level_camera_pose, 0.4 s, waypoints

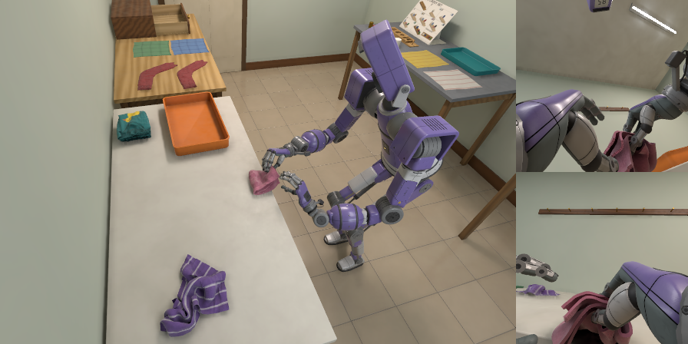R 97 976 979, -47 52 -71, -68 -73 -9, 4, tips 16 32 125, 21 52 126, 9 52 127, -13 48 122. L 166 976 915, -83 5 56, 5 100 -2, 66, tips 15 -6 124, 21 -88 125, 4 -87 125, -13 -88 122. Base. Camera 1034, 4 71 70, 100 -5 0
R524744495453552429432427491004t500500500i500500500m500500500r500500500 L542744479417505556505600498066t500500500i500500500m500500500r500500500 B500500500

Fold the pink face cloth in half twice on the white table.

R524744495453552429432427491000t503539482i498477489m496487494r500499500 L538744482417505556504600497066
